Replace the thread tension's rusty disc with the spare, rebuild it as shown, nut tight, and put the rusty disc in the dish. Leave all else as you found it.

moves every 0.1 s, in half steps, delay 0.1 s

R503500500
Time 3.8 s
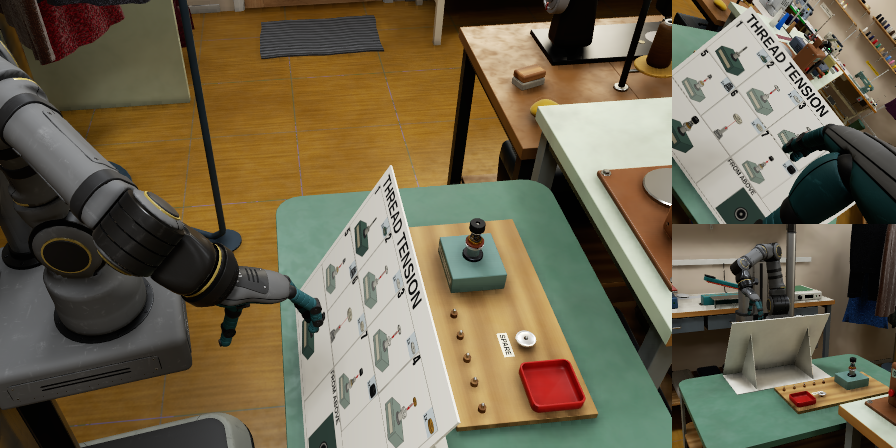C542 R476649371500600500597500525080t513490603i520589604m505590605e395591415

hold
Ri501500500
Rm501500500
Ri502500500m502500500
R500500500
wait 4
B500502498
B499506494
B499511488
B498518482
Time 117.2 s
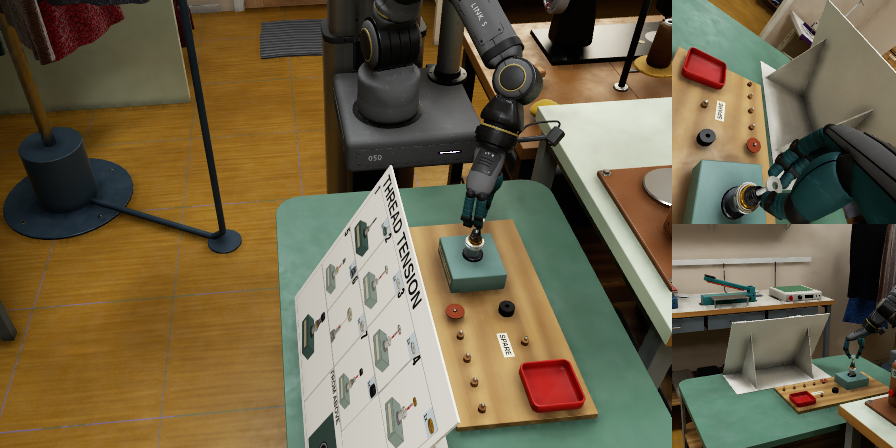C542 R551676448501600500443501418012t513526604i520551605m505550605e531595534

R499520501499500501500i499496499
R499524499t500509498i499495499m500496499
R499524499t500508498i499495498
R499518499t500506499i500496499
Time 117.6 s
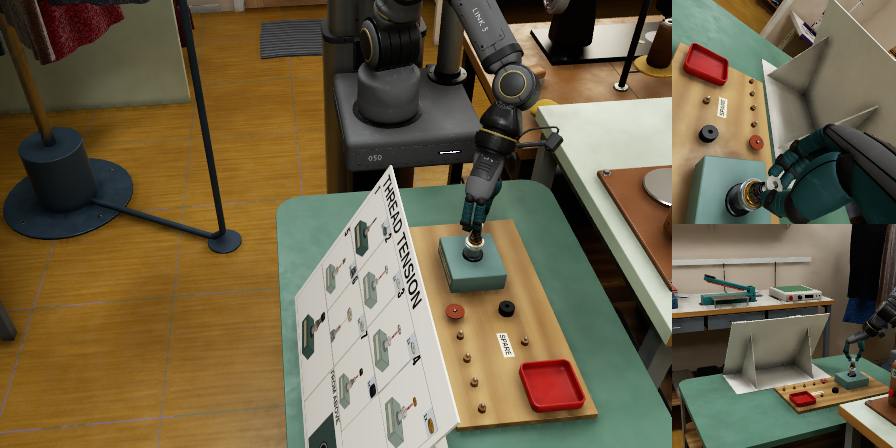C542 R551679448500600500443500418011t513527604i520551605m505550605e532595534

Rt500504499i500497499m500497499
Rt500503499i500498499m500498499
Rt500502499i500499499m500499499
hold
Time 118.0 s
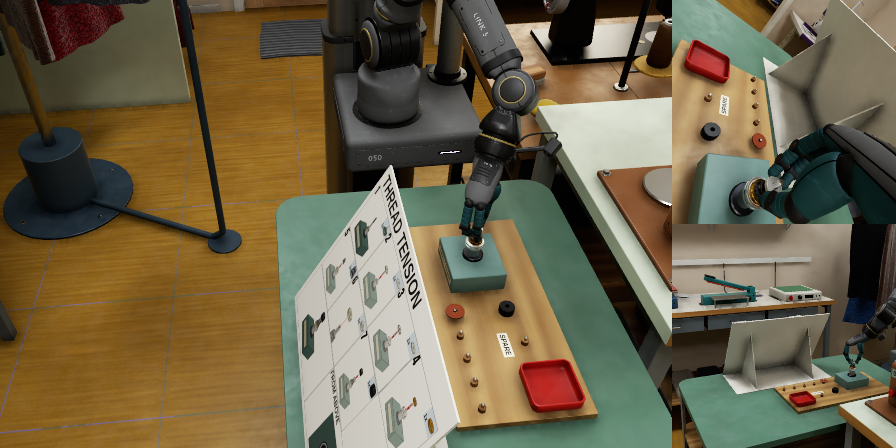C542 R551681448500600500443500418012t513526604i520551605m505550605e532596533

Rt500502500m500499500
Rt500503500m500499500
Rt500501500i500499500
R499500499503500500500t500499500i500501500m500500499
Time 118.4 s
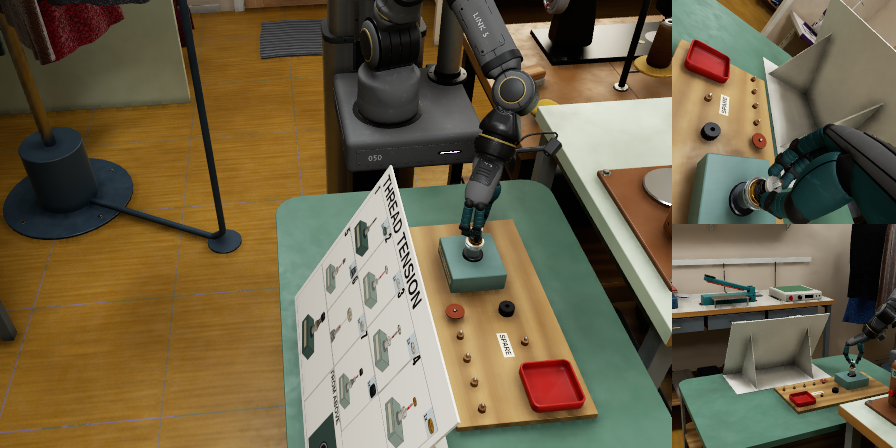C542 R551681448500600500443500418012t513526605i521551605m505550605e532596533

Rt500498500m500501500
R499498499t500498500i500502500m500502500
R500492500t500497500i500503500m500503500
R500484500t500494500i500506500m500508500
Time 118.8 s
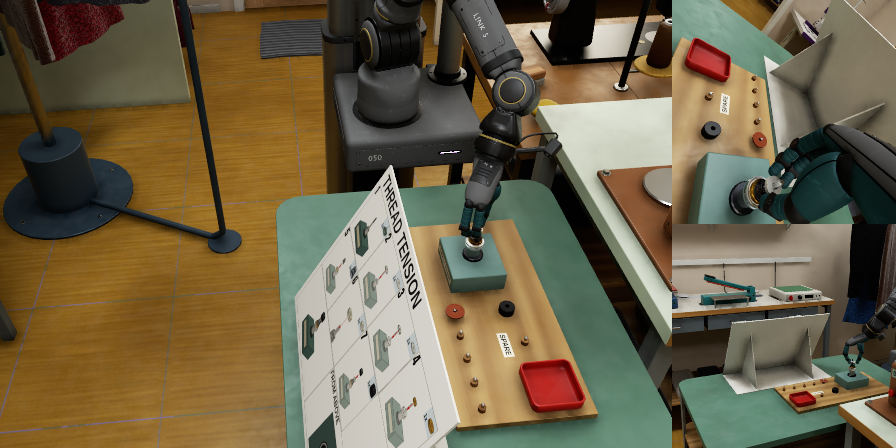C542 R551681448500600501443501418016t513524605i521553605m505552605e532596532

R500472500t500489500i500511500m500513500
R500464497t500491500i500510501
R507468481500512500500i499507500m500507500
R516480460500524500500
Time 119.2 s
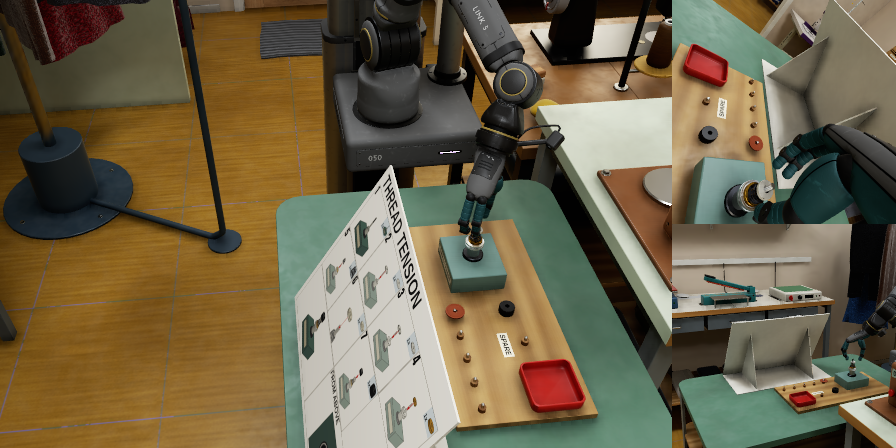C542 R551677448500600501443501418037t513514605i521563605m505564605e532595534

R531504433500534500500
R538528414500538500500i500501500
R542554407500540500500
R542572410499542501500
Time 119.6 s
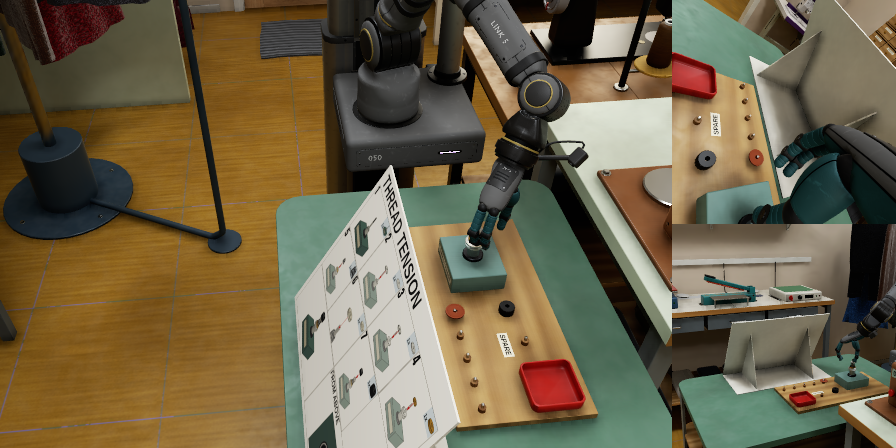C542 R556677438500600501429501429040t513513605i520565605m505566605e536601525

R535588426497542500500
R527596443497540500500
R516588466497536500500
R508574483497530500500
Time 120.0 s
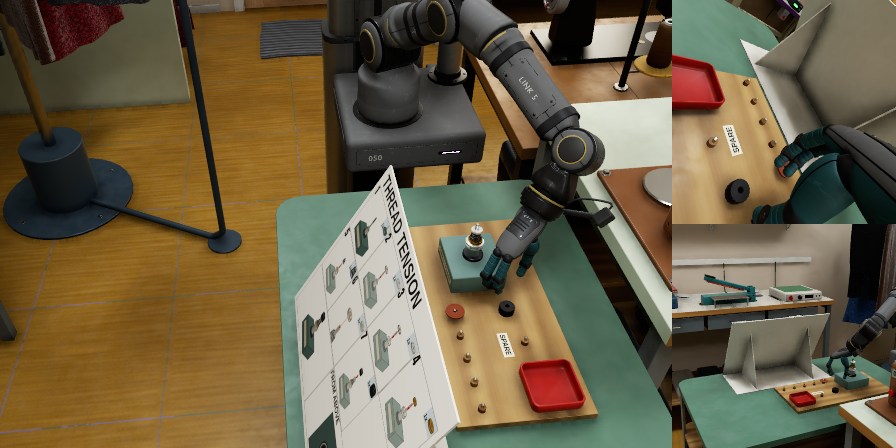C542 R561690426500600501415500447040t513513605i520566605m505566605e545618510

R501548493499520499500
hold
R499508499500504500500
hold
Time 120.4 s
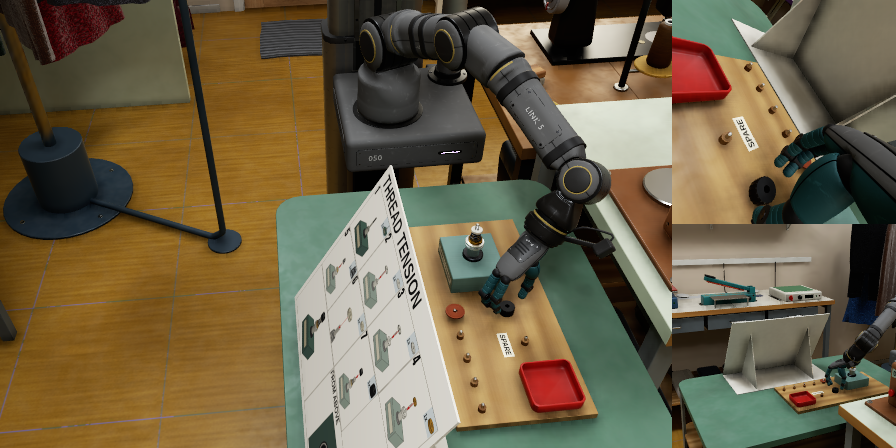C542 R562698425500600501410500457040t513513605i520566605m505566605e549628505

hold
R499500501
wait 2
R497512500t500503500i500498500m500497500
R499522499499500499500t500509500i500492500m500492500
